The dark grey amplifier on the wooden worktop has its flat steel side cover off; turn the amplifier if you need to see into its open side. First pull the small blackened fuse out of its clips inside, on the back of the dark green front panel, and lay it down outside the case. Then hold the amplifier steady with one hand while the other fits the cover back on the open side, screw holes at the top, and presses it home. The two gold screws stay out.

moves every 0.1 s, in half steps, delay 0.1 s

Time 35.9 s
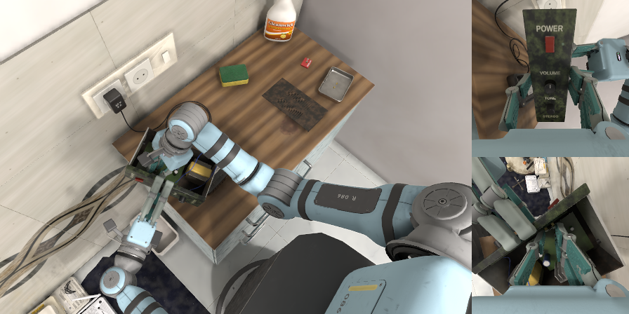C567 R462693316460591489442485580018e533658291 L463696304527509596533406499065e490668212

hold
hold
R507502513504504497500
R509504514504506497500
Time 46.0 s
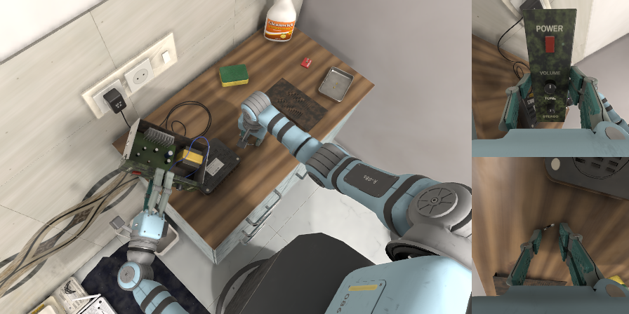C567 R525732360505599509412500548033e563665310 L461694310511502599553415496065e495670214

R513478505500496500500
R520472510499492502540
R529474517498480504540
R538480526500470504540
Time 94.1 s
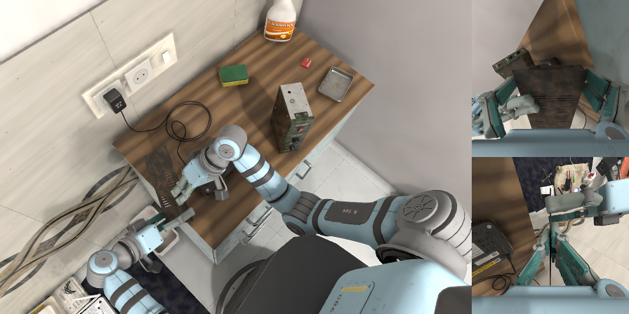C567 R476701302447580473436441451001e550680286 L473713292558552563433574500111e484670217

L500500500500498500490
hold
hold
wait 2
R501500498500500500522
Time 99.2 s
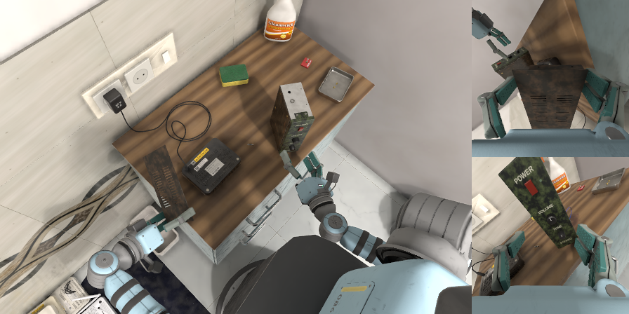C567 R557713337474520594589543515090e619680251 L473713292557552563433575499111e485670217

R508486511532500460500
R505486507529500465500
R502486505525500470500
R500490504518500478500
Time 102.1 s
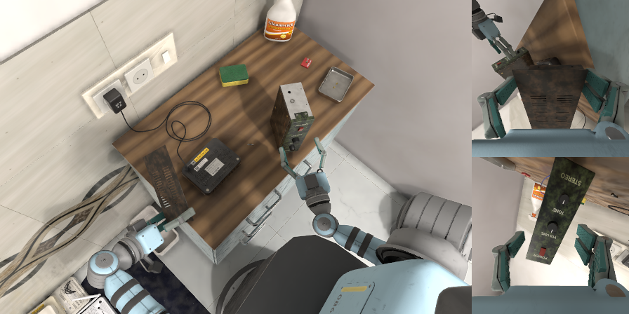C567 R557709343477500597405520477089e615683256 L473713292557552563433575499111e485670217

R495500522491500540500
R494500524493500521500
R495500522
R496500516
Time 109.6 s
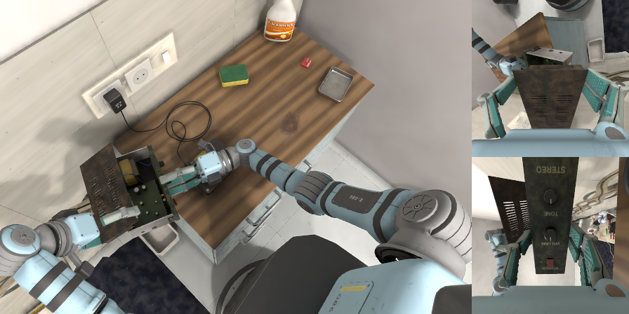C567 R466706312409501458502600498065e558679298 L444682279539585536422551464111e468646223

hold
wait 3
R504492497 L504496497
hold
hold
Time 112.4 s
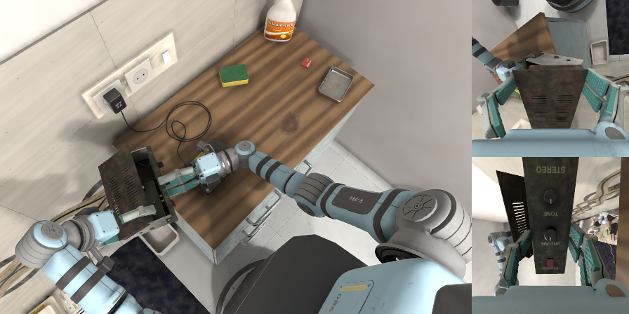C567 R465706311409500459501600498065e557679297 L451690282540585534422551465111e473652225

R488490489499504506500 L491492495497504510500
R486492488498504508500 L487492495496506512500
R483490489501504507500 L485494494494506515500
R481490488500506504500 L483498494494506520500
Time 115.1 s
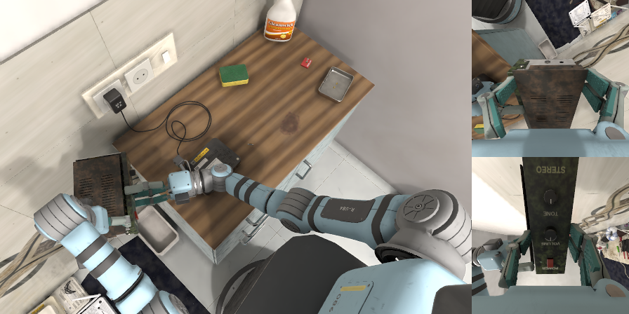C567 R446703303403495476496600497065e547678288 L432691278492599510403495477111e478649231

R504492497
hold
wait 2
L502498501
L503500504
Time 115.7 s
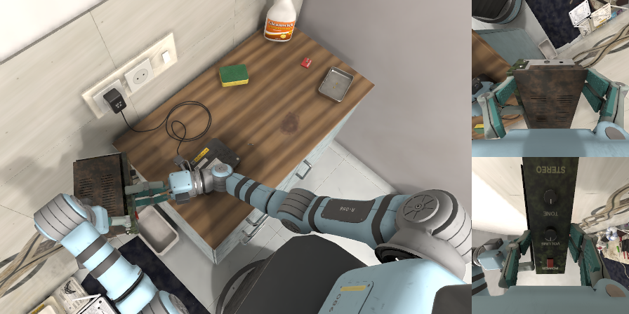C567 R446703303403495476495600497065e547678288 L432691278492599510403495477111e478649231

L503500506
L503500506
L503500506
L503500504
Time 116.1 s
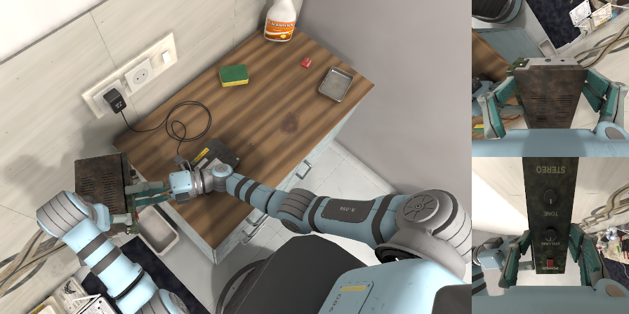C567 R446703303403495476495600497065e547678288 L432692280492599510403495477111e478648232

L504500502
R504492497501500507500 L502500501
hold
R502492496501500507500
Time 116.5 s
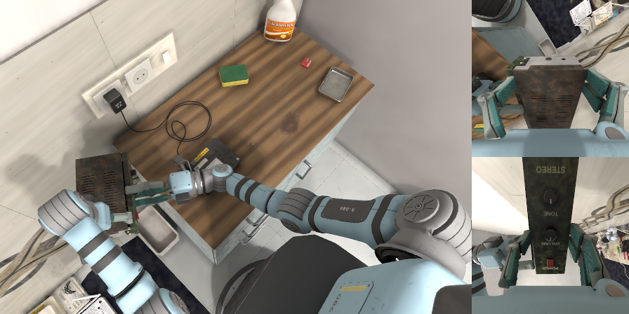C567 R446703303403494476495600497065e547678288 L432692280492599511403495477111e478648232

hold
hold
R504490497501500507500
hold
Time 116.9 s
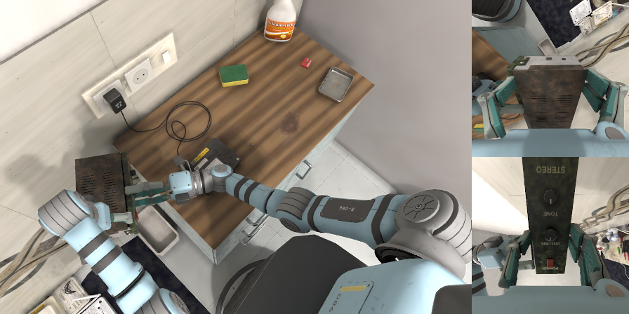C567 R446703303403493476494600497065e546678288 L432692280492599511403495477111e479648232

hold
hold
R505492496501500507500 L505498498
hold
L503500499498500499510
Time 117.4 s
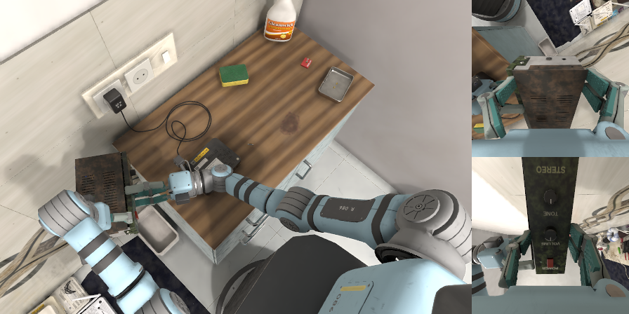C567 R446703303403493476493600497065e546677288 L433692281492599511403494477111e479649232

hold
hold
hold
hold
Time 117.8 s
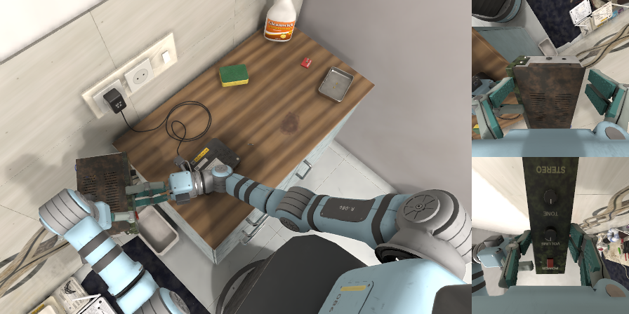C567 R446703303403493476493600497065e546677288 L433692281492599510403495477120e479648232

hold
L504492497
L503486495502500501500
L491478491507498504500
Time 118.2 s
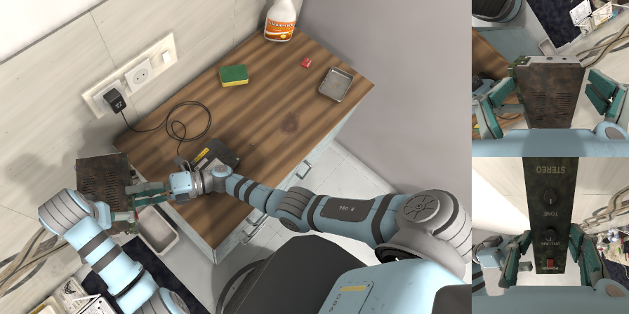C567 R446703303403493476493600497065e546677288 L433691280492599511403495477120e479648232

L478472486514494507500
L464466482522488509500
L456466475531484509460
L466472469536484500460
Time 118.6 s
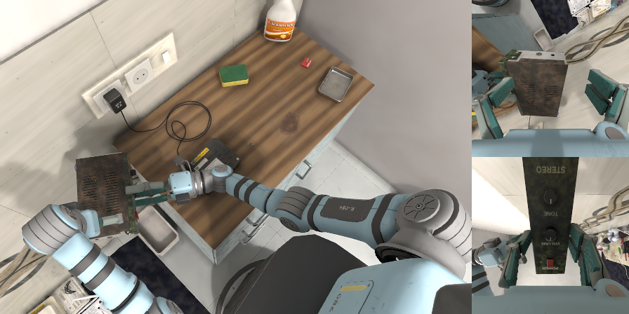C567 R446703303403493476493600497065e546677288 L425684277484595526406493468120e477654226

L484480465538484488460
L516494465534488473460
L546510467528494458460
L569524470521498446460
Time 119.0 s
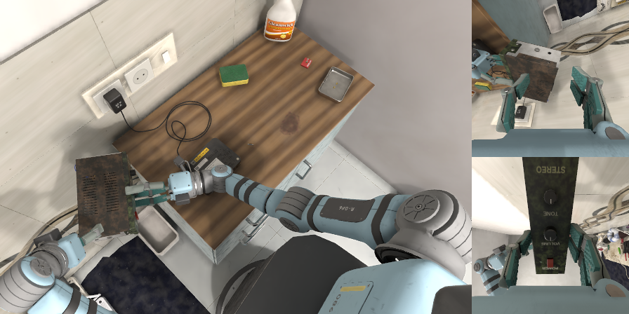C567 R446703303403493476493600497065e546677288 L428683270497588548410519461055e472662212

L582534477518500439460
L586546486518498439460
L582556493519494445470
L579568500522486448500
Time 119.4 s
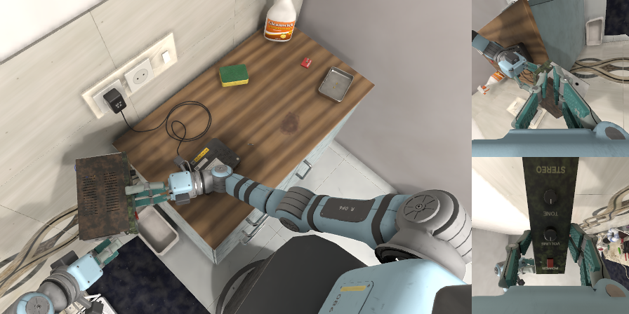C567 R446703303403493476493600497065e546677288 L445693267531574560428559464000e475671201

L566574507525476456500
L553578511527464465500
L535574511528458476500
L516564508528450485500
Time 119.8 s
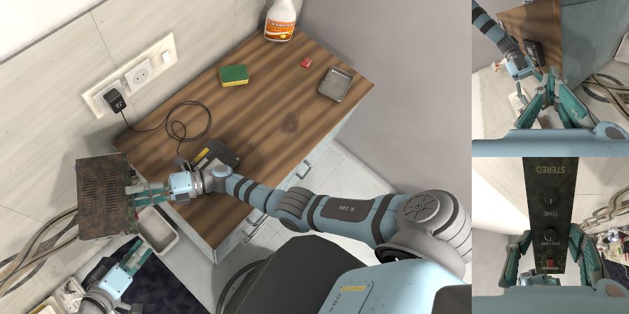C567 R446703303403493476493600497065e546677288 L456709269530552580454582465000e489683190

L498546504528446490500
L479516496529446492500
L464492491530446491500
L455460486533454488500
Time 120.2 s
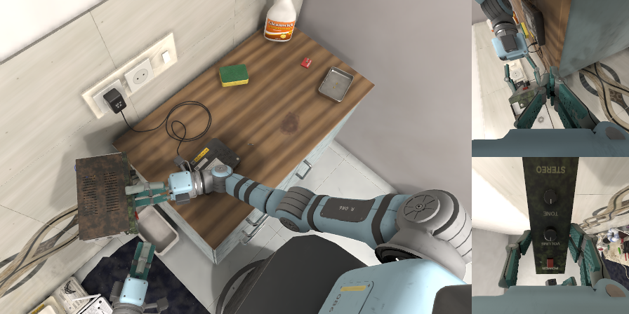C567 R446703303403493476493600497065e546677288 L452714269499532595474591469000e502689182

L451438486537462485500
L455430488536470483500
L460432491533478483500
L472446492524486488500
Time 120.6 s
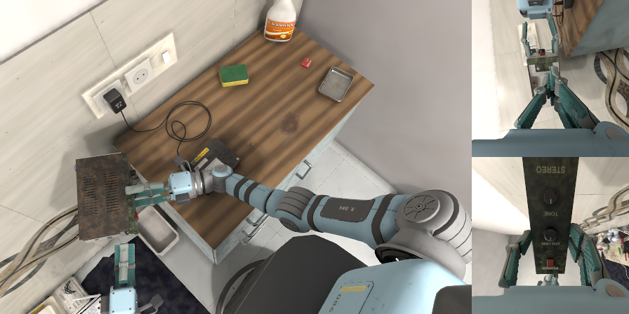C567 R446703303403493476493600497065e546677288 L442700267480509598490599489000e504689177

L482464495517492493500
L492480498
hold
hold
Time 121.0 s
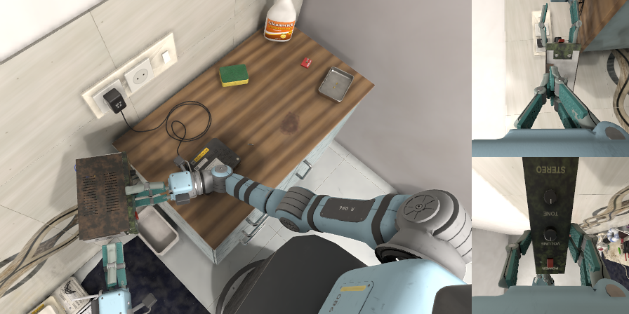C567 R446703303403493476493600497065e546677288 L439695267477502597494600496000e503689177

hold
L503498499501500498500
hold
hold
L502498501
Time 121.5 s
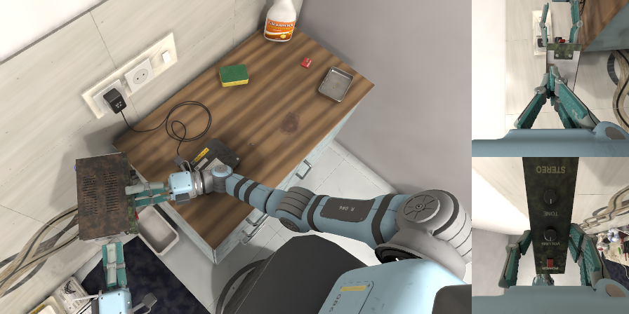C567 R446703303403493476493600497065e546677288 L439695267477502597495600497000e503689177

L499498506501500503500
L498498512
L501498516501498503500
L500498518501498503500
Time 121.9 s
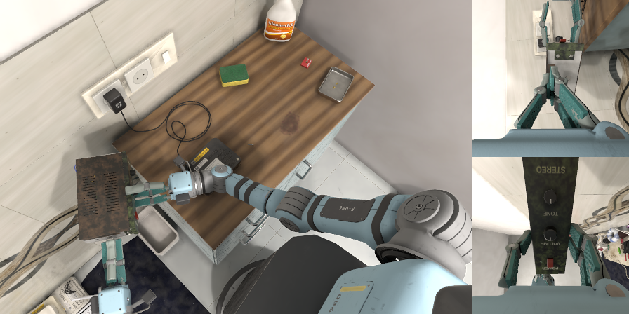C567 R446703303403493476493600497065e546677288 L439695269476501597493600497000e503689180

L501498516501498503500
L502500514
L503500511
L504500513
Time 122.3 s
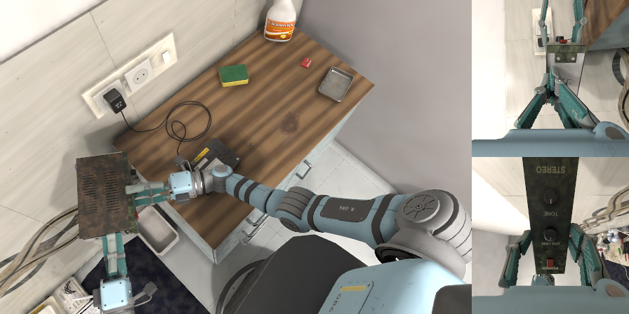C567 R446703303403493477493600497065e546678288 L439695272475500597492600498000e503689183

L506502514
L505502516
L505500516
L505500516
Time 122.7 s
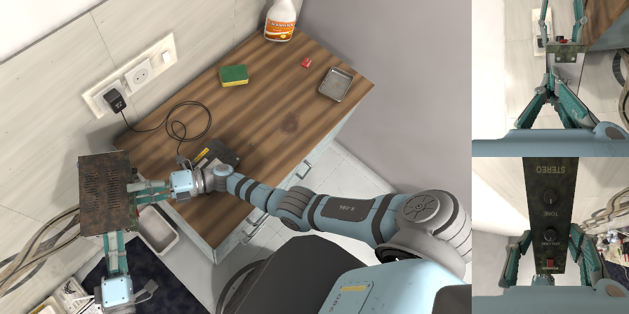C567 R447703304403493478494600497065e547678289 L439696274475500597492600498000e503689184

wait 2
L505500516
L504502518
L506502519
L505500521
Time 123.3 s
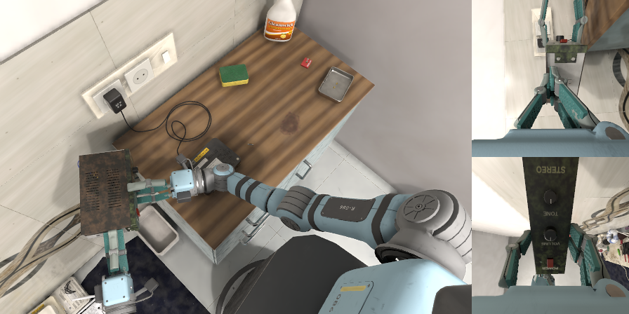C567 R447704305403493478494600497065e547678289 L439696274475500597492600498000e503689185

L505500521
L505500521
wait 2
L505500521
L506500523
L507502526
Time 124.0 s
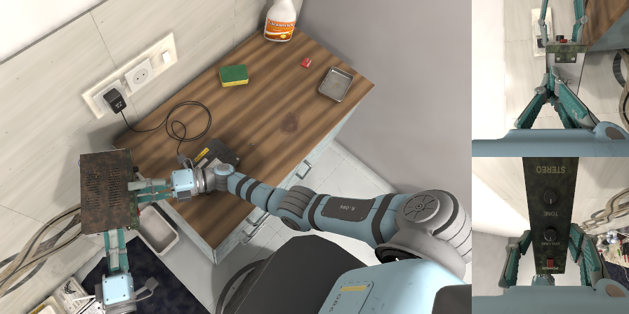C567 R447704305402493479494600497065e547678289 L439696275475500597492600498000e503689185

L507502526
L507500526
L507500526
hold
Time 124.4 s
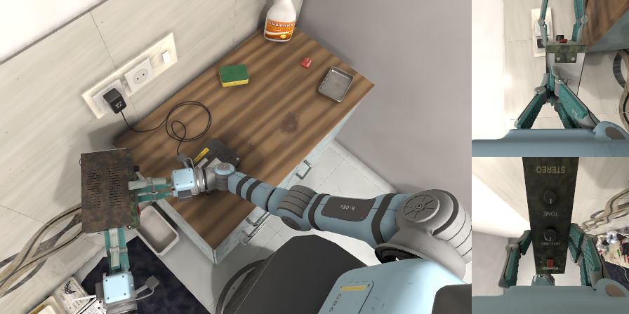C567 R447704306402494479494600497065e547678289 L439696275475500597492600498000e503689186

hold
L507502526
L506502528
hold
L507502530
hold
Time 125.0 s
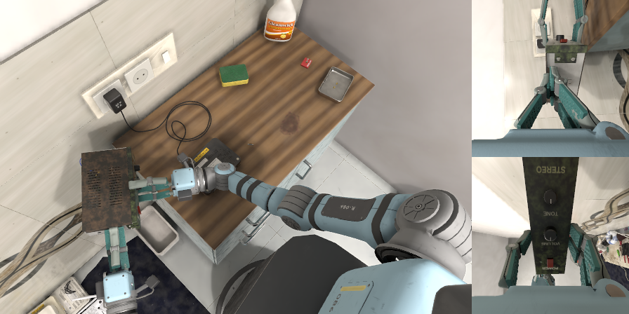C567 R447704307402494480494600497065e547678289 L439696276475500597492600498000e503689186

hold
L508502529
hold
R492482464
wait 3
L505500525
L505500521
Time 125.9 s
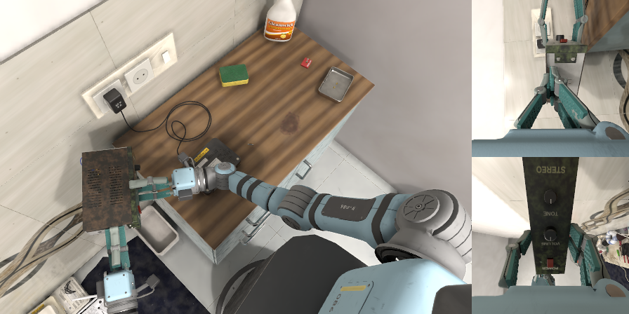C567 R447704307402494480494600497065e548678289 L439696276475500597492600498000e503689186

L504498513
L502498505
L502496496
L501496489
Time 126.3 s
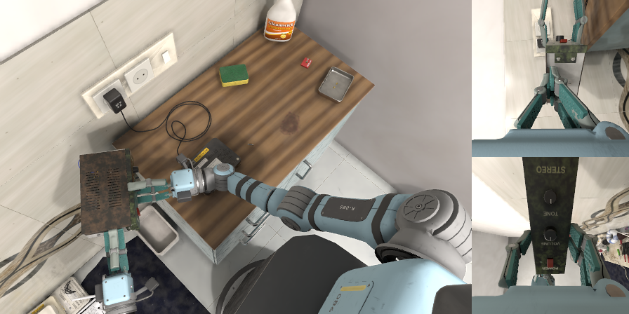C567 R447703304403493478494600497065e547678289 L439696274475500597492600497000e503689184

L499498484
L497500480500502500540
L495502479498500499540
L496506482498500499540
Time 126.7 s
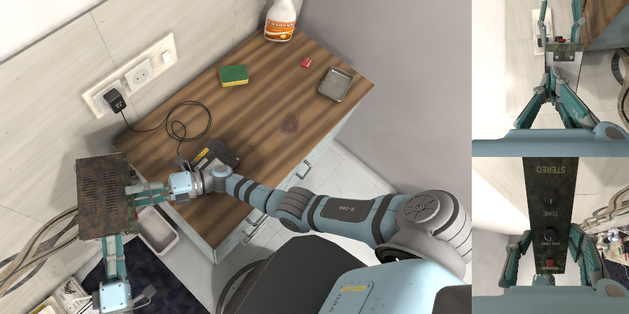C567 R446703303403493476493600497065e546677288 L438696270476501597492600497015e502689181

L498508490497500501540
L497510496497500501540
L496510498498500499531
L496510498498498499500
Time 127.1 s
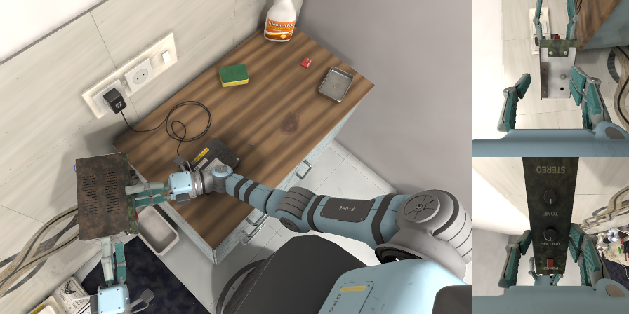C567 R446703303403493476493600497065e546677288 L437698269476503597493600495086e501688180

L498510499497498501500
L497512501496500500500
L497510505
L496508512498500499500
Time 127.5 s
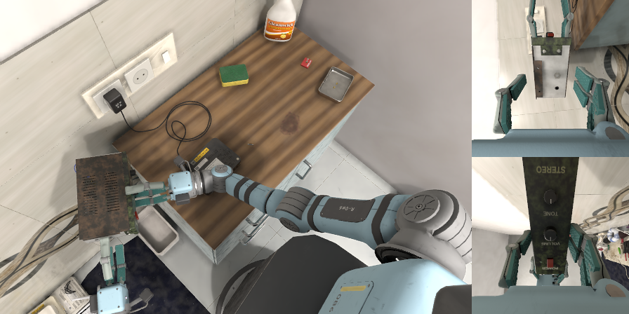C567 R446703303403493476493600497065e546677288 L436701269476505597493600493086e500688181

L495504518
L495504522
L494504524
L495504522
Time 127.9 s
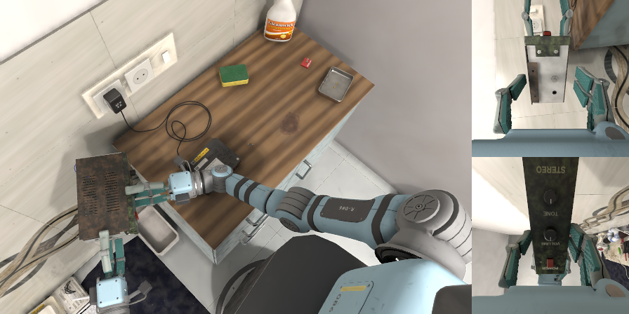C567 R446703303403493476493600497065e546677288 L434702274476505597493600493086e498687186

L499506515
L501508507
L499506502
L501506498
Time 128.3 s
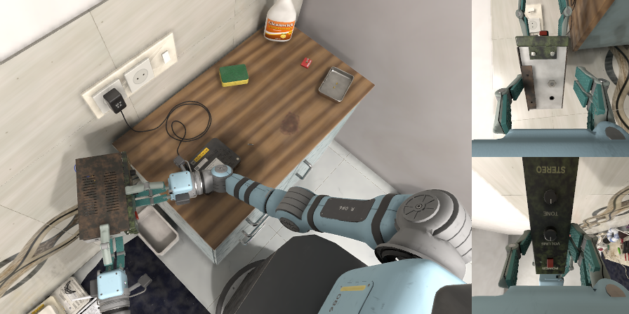C567 R446703303403493476494600498065e546678288 L433704277476505597493600493086e497686189

L503504495
R505488496498498508500 L504502493
L503502490
L505502487
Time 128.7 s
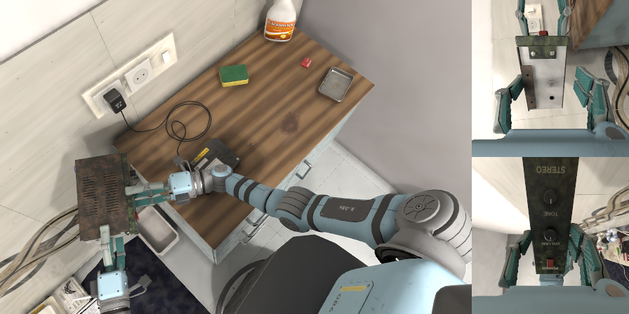C567 R446703302403494475494600499065e546677288 L434704276476505597493600493086e497687189

L506502485
L506502485
L505502487
L505502487
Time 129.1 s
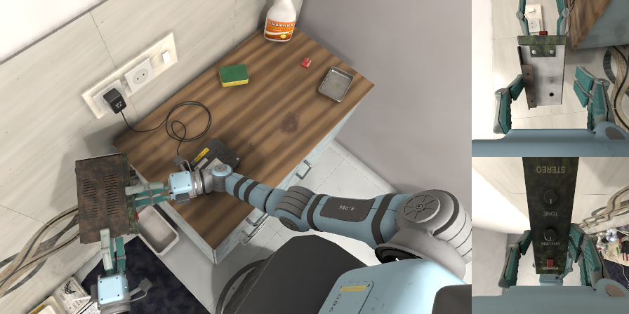C567 R446703302403494475494600499065e546677289 L434705274475505597493600493086e498687187

hold
L504500493
hold
hold
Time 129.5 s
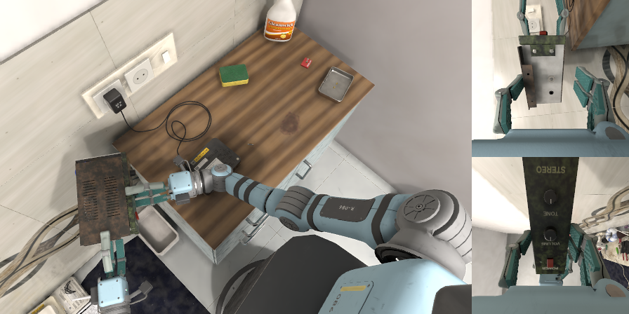C567 R446703303403494475494600499065e546677289 L434704273475505597493600493086e498687186

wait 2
L503502499
L502502501
L503500504
L503500508
L502502510
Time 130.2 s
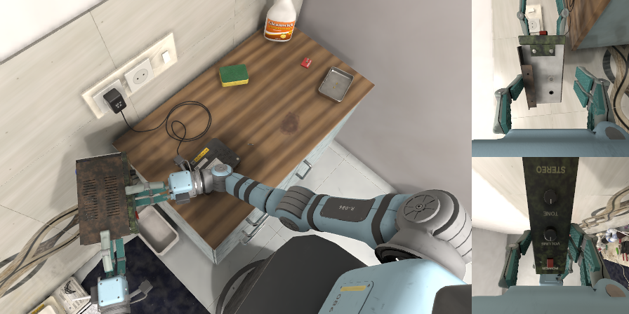C567 R446703303403494476494600499065e546677288 L434704274475505597493600493086e498687187

L500502509
L501502507
L502502505
L502502505
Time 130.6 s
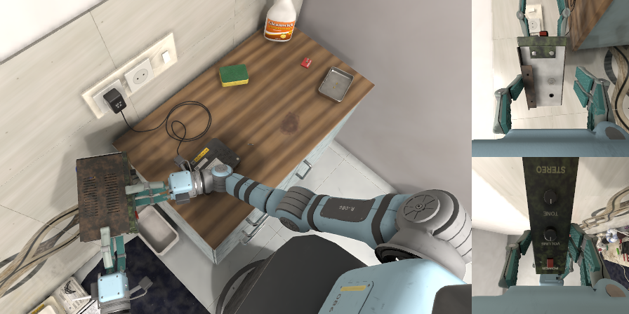C567 R446703303403494476494600498065e546677288 L434704276476505597493600494086e497687188

hold
hold
L502502501
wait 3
L504502502
hold
